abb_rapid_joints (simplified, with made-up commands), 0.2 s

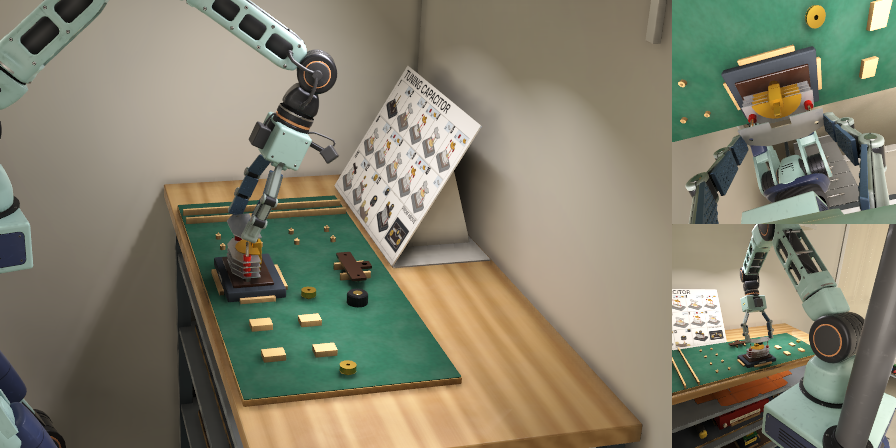R joints 6 41 -19 86 7 80 -15, 443 -160 128, -42 8 -90, -20 -98 0, 105. Torso joints 377. Base. Camera -244 -1776 851, 44 81 -38, 89 -46 3
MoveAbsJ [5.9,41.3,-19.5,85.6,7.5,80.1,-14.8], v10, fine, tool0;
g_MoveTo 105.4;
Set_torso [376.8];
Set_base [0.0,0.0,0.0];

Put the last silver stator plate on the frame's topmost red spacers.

MoveAbsJ [6.1,41.7,-19.5,85.3,7.9,80.3,-14.2], v20, fine, tool0;
g_MoveTo 103.1;
Set_base [0.1,0.0,0.0];
